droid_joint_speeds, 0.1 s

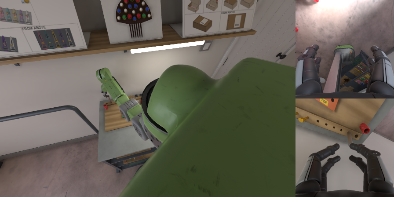R joints 22 32 15 57 147 105 56, 652 -427 973, 27 -11 -96, 37 93 0, 24, tips 18 -20 147, 18 20 146, -18 20 146, -18 -20 146. L joints 95 -29 91 53 65 -154 145, 48 571 1059, 0 -1 -100, 100 -9 0, 126, tips 18 74 147, 18 -74 147, -18 -74 147, -18 74 147. Torso joints 822. Base. Head -60 52. Camera 71 -65 1662, 31 -54 -78, -87 -50 0

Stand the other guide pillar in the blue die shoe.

[-0.07, 0.17, -0.14, -0.19, 0.08, -0.22, 0.17, 0.80, 0.000, 0.000, 0.000, 0.000, 0.000, 0.000, 0.000, 0.000, 0.000, 0.000, 0.000, 0.000, 0.01, 0.00, 0.00, 0.00, 0.01, 0.00, -0.01, 0.00, 0.000, 0.000, 0.000, 0.000, 0.000, 0.000, 0.000, 0.000, 0.000, 0.000, 0.000, 0.000, 0.000, 0.000, 0.000, 0.00, 0.00, 0.00]
